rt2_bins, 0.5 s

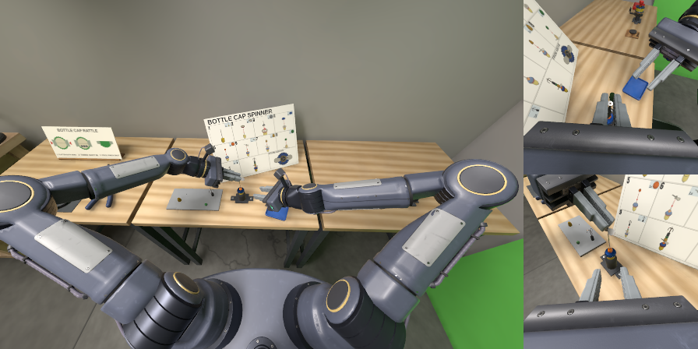R 419 19 134, 45 68 -57, 83 -55 0, 31. L 473 108 160, 19 -81 -56, -97 -23 0, 8. Base. Camera 50 2 685, 64 2 -77, 3 -100 0

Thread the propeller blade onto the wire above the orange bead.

0 128 128 128 128 128 128 184 128 127 127 128 128 128 239 128 128 128
